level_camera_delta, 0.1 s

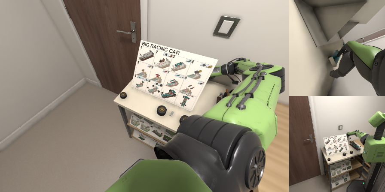R 394 517 558, -14 89 44, -98 -18 6, 40, tips 15 9 124, 15 85 125, 6 43 74, -10 40 66. Base. Head -38 52. Camera 556, 0 79 61, 100 0 0

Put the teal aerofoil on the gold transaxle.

R500483500500500500499t500500500i501498501m500500500r500500499 B500500500
